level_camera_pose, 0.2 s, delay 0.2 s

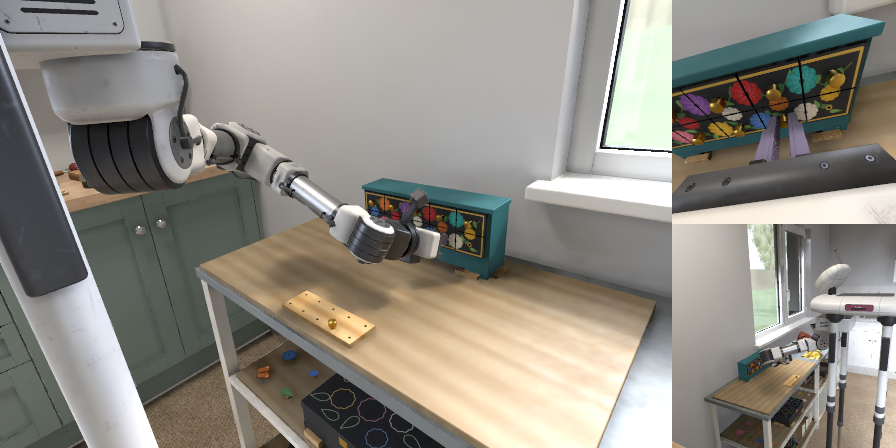R 188 335 730, 67 34 66, 70 0 -71, 13. Base. Camera 427, -3 36 93, 100 8 0
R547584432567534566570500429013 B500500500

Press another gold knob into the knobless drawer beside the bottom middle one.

R546584432567534566570500429028
